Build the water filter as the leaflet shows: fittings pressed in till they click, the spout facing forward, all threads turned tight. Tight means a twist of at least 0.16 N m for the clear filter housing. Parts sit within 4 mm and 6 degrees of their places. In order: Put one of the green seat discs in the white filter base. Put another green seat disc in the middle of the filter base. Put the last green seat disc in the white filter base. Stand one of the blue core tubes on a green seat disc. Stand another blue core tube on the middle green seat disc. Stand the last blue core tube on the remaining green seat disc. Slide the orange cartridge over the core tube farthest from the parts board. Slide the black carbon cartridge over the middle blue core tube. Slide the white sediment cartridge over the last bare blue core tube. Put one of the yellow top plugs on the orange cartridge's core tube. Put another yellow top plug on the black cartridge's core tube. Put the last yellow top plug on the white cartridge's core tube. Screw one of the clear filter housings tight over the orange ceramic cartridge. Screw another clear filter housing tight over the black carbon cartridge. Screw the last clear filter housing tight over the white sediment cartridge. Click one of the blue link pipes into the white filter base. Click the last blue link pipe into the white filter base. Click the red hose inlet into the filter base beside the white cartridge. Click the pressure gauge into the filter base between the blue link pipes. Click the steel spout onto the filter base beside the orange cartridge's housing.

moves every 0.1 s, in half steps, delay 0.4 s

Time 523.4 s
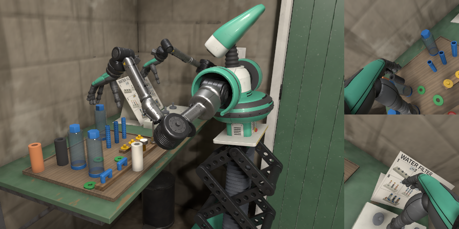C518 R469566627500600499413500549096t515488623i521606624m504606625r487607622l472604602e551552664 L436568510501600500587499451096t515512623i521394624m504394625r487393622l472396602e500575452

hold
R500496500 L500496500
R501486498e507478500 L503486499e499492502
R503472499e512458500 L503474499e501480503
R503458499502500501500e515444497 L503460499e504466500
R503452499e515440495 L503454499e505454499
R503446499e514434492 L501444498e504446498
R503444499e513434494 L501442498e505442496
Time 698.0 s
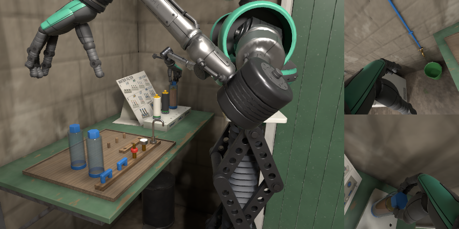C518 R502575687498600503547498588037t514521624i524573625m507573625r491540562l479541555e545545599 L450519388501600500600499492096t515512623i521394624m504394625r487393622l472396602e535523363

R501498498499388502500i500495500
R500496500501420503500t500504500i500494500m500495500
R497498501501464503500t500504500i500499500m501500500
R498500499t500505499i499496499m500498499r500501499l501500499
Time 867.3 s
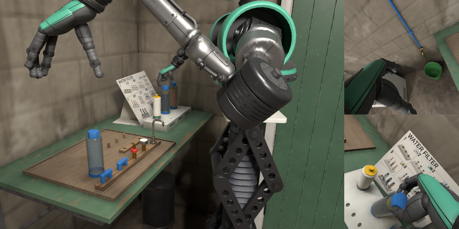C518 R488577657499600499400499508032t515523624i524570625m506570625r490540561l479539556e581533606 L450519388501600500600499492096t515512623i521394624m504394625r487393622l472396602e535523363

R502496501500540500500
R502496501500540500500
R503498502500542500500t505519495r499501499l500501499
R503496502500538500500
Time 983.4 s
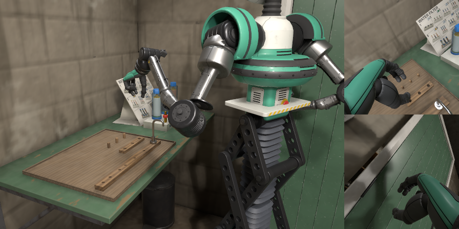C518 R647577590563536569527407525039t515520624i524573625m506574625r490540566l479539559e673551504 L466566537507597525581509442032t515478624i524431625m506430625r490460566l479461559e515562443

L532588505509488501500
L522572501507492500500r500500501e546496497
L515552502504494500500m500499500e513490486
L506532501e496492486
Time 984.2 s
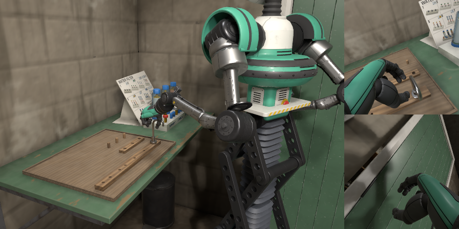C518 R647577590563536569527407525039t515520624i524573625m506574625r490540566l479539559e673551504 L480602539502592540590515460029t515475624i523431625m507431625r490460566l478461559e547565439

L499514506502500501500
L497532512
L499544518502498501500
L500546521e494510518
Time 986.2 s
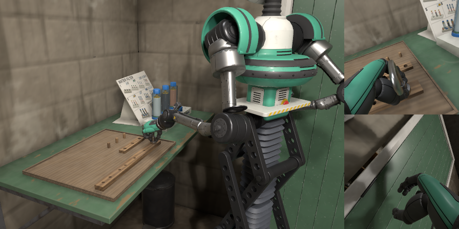C518 R647577590563536569527407525039t515520624i524573625m506574625r490540566l479539559e673551504 L480620547502591541591516461014t515469625i524441626m506439625r490460566l478461559e546569445

Lt501486495i499505498l501500498
Lr500500497l500500498
Lr500500497l500500498
Lm499506498l500500498
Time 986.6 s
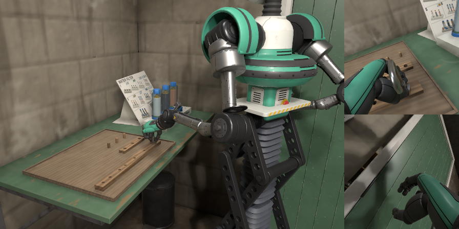C518 R647577590563536569527407525039t515520624i524573625m506574625r490540566l479539559e673551504 L480620546502591541591516461012t515467625i524441625m506439625r490460563l479461556e546569445

Lr500499497l500499498
hold
L497500501
Lr500499499l500499499
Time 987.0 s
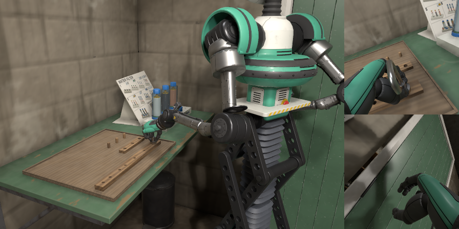C518 R647577590563536569527407525039t515520624i524573625m506574625r490540566l479539559e673551504 L480620546502591541591516461012t515467624i524441625m507439625r490460559l479460553e546569445

Lt502485495
Lt502483494i499506498m500507497r499499499l500499499
Lt502481494m500508497r499499499
L497492501t502480493i498507497
L499478502r500499499
L499464502
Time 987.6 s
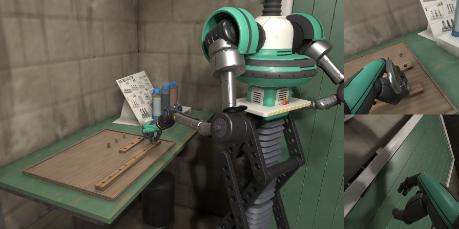C518 R647577590563536569527407525039t515520624i524573625m506574625r490540566l479539559e673551504 L480620546502591541591516461012t515467624i524442625m506439625r490458557l478459551e546569445

L499452502
L499454502
L500464500t501488496i500504499m500506497r500499500
L500478500
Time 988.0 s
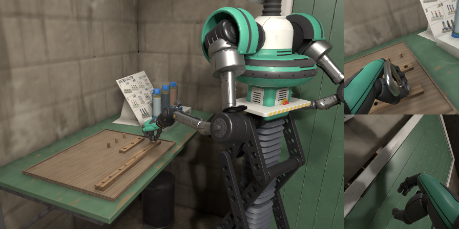C518 R647577590563536569527407525039t515520624i524573625m506574625r490540566l479539559e673551504 L480616546502591541591516461010t515466624i523443624m506440625r490458556l478458551e545568444

hold
Lm500506498
hold
hold
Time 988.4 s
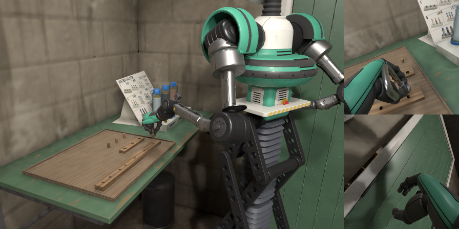C518 R647577590563536569527407525039t515520624i524573625m506574625r490540566l479539559e673551504 L480609546502591541591516461009t516465624i524443624m506440625r490457556l478458551e545568443

B501499496
B504496486
B507493471
B511489456
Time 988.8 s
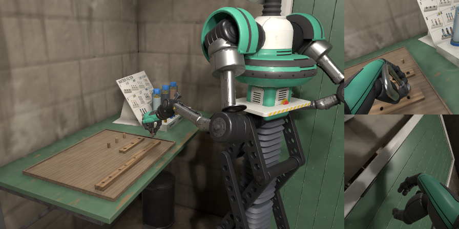C518 R647577590563536569527407525039t515520624i524573625m506574625r490540566l479539559e673551504 L480608547502591541591516461009t516465624i524443624m507440625r490457556l478458551e545568443

B514485444
B516482434
Lt500489497 B517481428
B518480424
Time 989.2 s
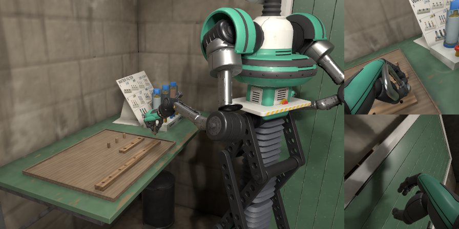C518 R653577589568536564528407522039t515520624i524573625m506574625r490540566l479539559e673551501 L484608558505591541587516454009t516465624i524443624m507440625r490457556l478458551e540568451

L501498498 B518480425
B517481429
B516483437
B513486448
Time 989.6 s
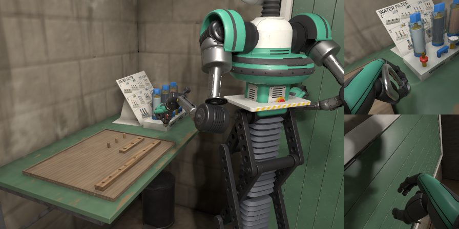C518 R671577585580536549532407516039t515520624i524573625m506574625r490540566l479539559e673551495 L499609589513591539576516437009t516465624i524443624m507440625r490457556l478458551e533568472

B510490462
B506494477
hold
hold
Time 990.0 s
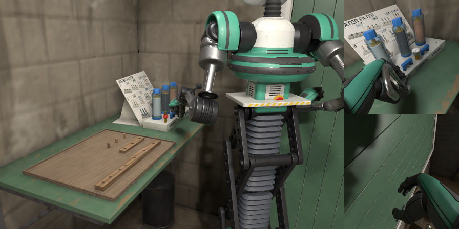C518 R686577578587536533535407510039t515520624i524573625m506574625r490540566l479539559e671551489 L518609613520591536564516425009t516465624i524443624m507439625r490457556l478458551e529568492

hold
hold
hold
L509486517500496500500
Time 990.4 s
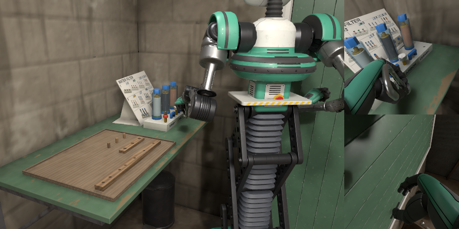C518 R690577576588536530535407509039t515520624i524573625m506574625r490540566l479539559e671551488 L523608618521591535560516422009t516465624i524443624m507439625r490457556l478458551e529568497

L517472533500494500500
L528468558500488500500t500488496i498505498m499507497e506526561
L535476579500484500500t499489496e486528587
L534486596500480500500t499488496e484526606
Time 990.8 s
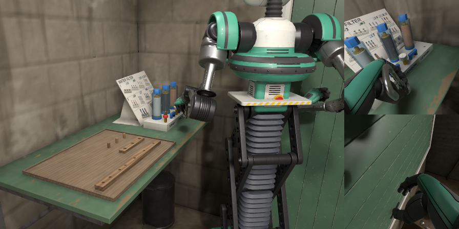C518 R689577576588536530535407509039t515520624i524573625m506574625r490540566l479539559e671551488 L523608619521591536561516423009t516465624i524443624m507439625r490457556l478458551e530569497

L532496604500478500500t500486495i499506498m500508497e496520618
L525498607500478500500t501484495i499507498e492508625
L518500608500478500500t501483494m500509496e493498626
L503500609500478500500e493488626
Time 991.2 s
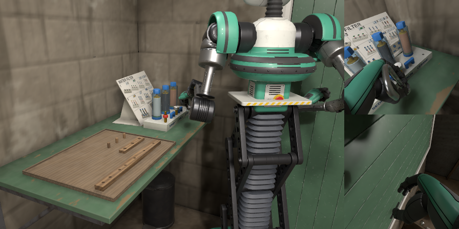C518 R689577576588536530535407509039t515520624i524573625m506574625r490540566l479539559e671552488 L529603634517591538569516429009t515465624i523443624m506440625r490457556l478458551e530574514

L495500608500478500500t501484494i499507497e494478624
L484500606500478500500e496466621
L478504605500478500500e495454615
L472514595500480500500e494446605
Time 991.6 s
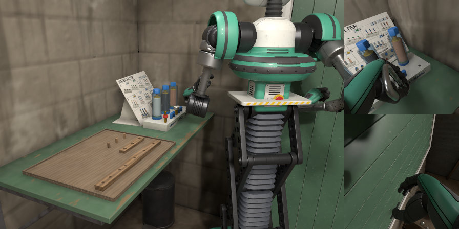C518 R689577576588536530535407509039t515520624i524573625m506574625r490540566l479539559e671551488 L533603657511591539579516441008t515465624i523443625m506440625r490457556l478458551e529574540

L471526578500484500500e504450588
L478528554501488498500e513464561
L489526531
L497516512501498498500
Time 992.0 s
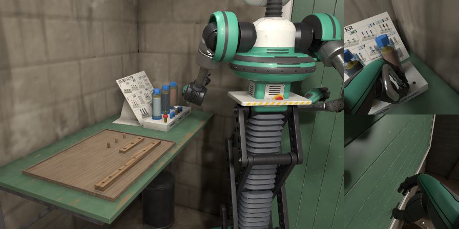C518 R689577576588536530535407509039t515520624i524573625m506574625r490540566l479539559e671551488 L529605679504591540588516454008t515464624i523444624m506440625r490457556l478458551e528565564

hold
Lt500487495i499505498m500508497
Lt500489497i499504499m500506498
L500502500
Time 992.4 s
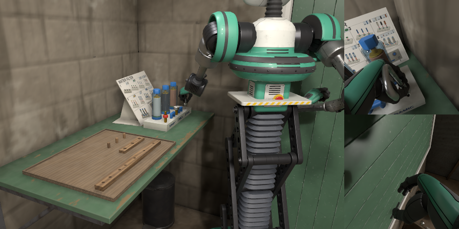C518 R689577576588536530535407509039t515520624i524573625m506574625r490540566l479539559e671551488 L525610687502591541590516460008t515464624i523444624m506440625r490457556l478458551e530560573

hold
L499500502496498500500
L501500503488498497500
L502502504484498495500
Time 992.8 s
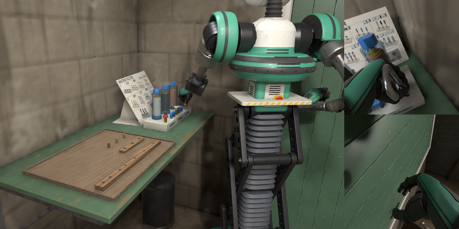C518 R689577576588536530535407509039t515520624i524573625m506574625r490540566l479539559e671551488 L526610687502591541590516460009t515465624i524443625m506440625r490457556l478458551e530560573

L503500506486498496500t500488496i499505498m500507497
L502500504490498497500t500489496
hold
hold
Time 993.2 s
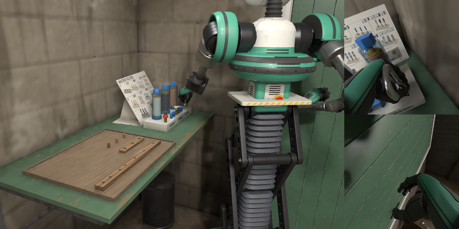C518 R689577576588536530535407509039t515520624i524573625m506574625r490540566l479539559e671551488 L526610687503594535591512460009t515465624i523443625m506439625r490457556l478458551e532558576

hold
hold
hold
hold
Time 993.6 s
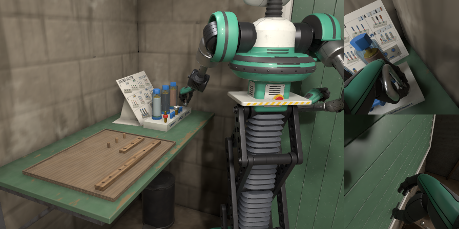C518 R689577576588536530535407509039t515520624i524573625m506574625r490540566l479539559e671551488 L526611688505595531591509460009t515465624i524443624m506440625r490457556l478458551e533556578

hold
L501502498
L501506498
L500510500
L500510500498500499500
L498510499
L498512499
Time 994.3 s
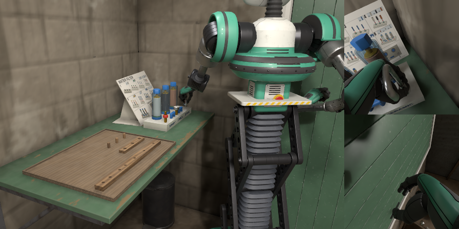C518 R689577576588536530535407509039t515520624i524573625m506574625r490540566l479539559e671551488 L526611687504595531591509460009t515465624i523443624m506440625r490457556l478458551e533556578

L500512500
L500512500
L500512500
L501510498
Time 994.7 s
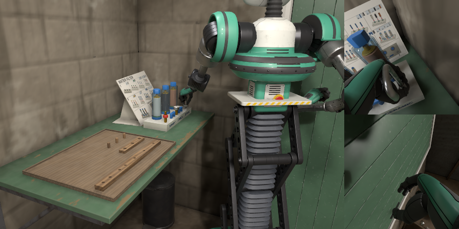C518 R689577576588536530535407509039t515520624i524573625m506574625r490540566l479539559e671551488 L526613687505595530591508460009t515465624i524443624m506440625r490457556l478458551e534556579

L501510498
L503508499
hold
Lt500487496i498506498m500507497
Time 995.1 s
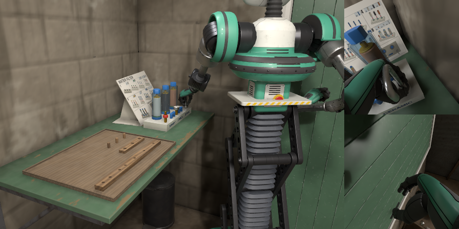C518 R689577576588536530535407509039t515520624i524573625m506574625r490540566l479539559e671551488 L526616687505595530591508460009t515465624i523444624m506440625r490457556l478458551e534555579

Lt501485495i498507497m499509496
Lt501484494i498508497
L500506500
L500508500
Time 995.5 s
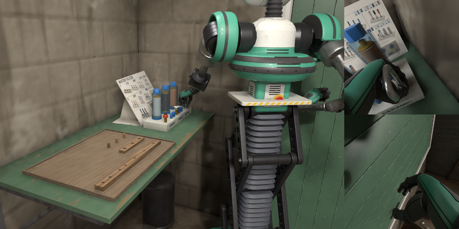C518 R689577576588536530535407509039t515520624i524573625m506574625r490540566l479539559e671551488 L526616687505595530591508460009t515465624i523443624m506440625r490457556l478458551e535555580

L501512498
L501516498
L501520498
L500522500
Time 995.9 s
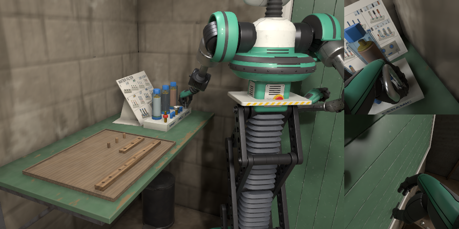C518 R689577576588536530535407509039t515520624i524573625m506574625r490540566l479539559e671551488 L526617687505595530591508460008t515465624i523444624m506440624r490457556l478458551e535555580

L498524499
hold
L501516498t502483494i499506498m500509497
L501508498
